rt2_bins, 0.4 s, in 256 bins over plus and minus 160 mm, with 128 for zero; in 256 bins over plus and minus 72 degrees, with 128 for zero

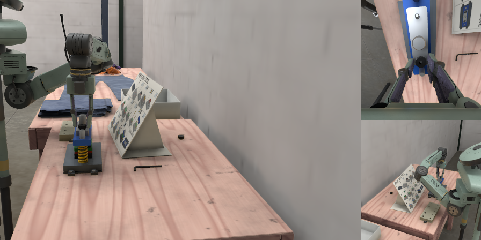R 285 -502 155, 0 0 -100, 88 -47 0, 31. Base. Camera -191 -1710 497, 56 79 -25, 82 -58 4

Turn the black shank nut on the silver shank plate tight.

0 129 126 128 128 128 210 189 128 128 128
